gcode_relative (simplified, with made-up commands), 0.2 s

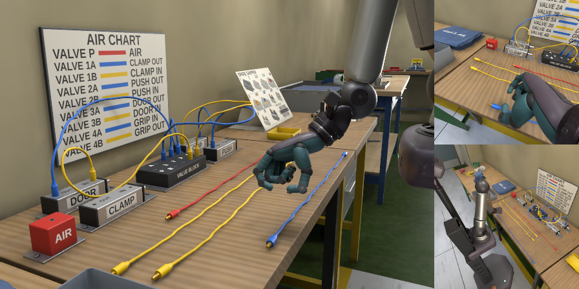R 347 298 94, -1 49 -87, 100 2 0, 14, tips 17 27 106, 17 68 108, 6 44 74, -10 40 66, -21 39 59. Base. Camera 125 968 366, 45 -86 -24, -89 -46 -2

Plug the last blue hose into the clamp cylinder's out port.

G91 G1 X1.1 Y0.4 Z-0.5 A0.0 B0.0 C0.0 S14.5
M100 (base) -2.2 0.9 0.0
